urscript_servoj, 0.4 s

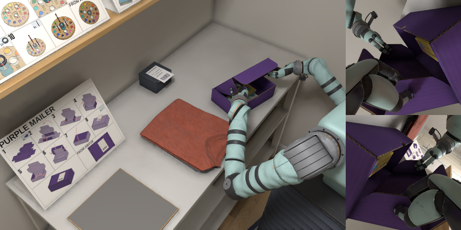R joints 10 20 10 111 93 -65 -111, 522 -234 139, 97 10 -22, -11 99 0, 0, tips 15 38 101, 18 47 104, 4 46 103. L joints 30 20 -34 106 39 -36 -70, 534 -17 139, 96 -19 -22, 19 98 -1, 0, tips 16 -38 101, 18 -47 104, 4 -46 103. Torso joints 267. Base. Camera -156 894 1140, 53 -44 -72, -64 -76 0
servoj([0.1796, 0.3453, 0.1710, 1.9414, 1.6148, -1.1401, -1.9332]) # right
rq_move(255) # right
set_thumb([0.015, 0.038, 0.101]) # right
set_index([0.018, 0.047, 0.104]) # right
set_middle([0.004, 0.046, 0.103]) # right
servoj([0.5238, 0.3488, -0.6014, 1.8505, 0.6864, -0.6315, -1.2271]) # left
rq_move(255) # left
set_thumb([0.016, -0.038, 0.101]) # left
set_index([0.018, -0.047, 0.104]) # left
set_middle([0.004, -0.046, 0.103]) # left
set_torso([0.267])
set_base([0.000, 0.000, 0.0000])

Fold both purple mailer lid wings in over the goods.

servoj([0.1227, 0.2942, 0.1990, 1.8722, 1.7808, -1.1276, -2.2353]) # right
set_thumb([0.015, 0.037, 0.102]) # right
servoj([0.4915, 0.4284, -0.6871, 1.8131, 0.6660, -0.3678, -1.3878]) # left
set_thumb([0.017, -0.063, 0.086]) # left
set_index([0.016, -0.025, 0.091]) # left
set_middle([0.004, -0.041, 0.101]) # left
set_base([0.000, 0.000, -0.0001])
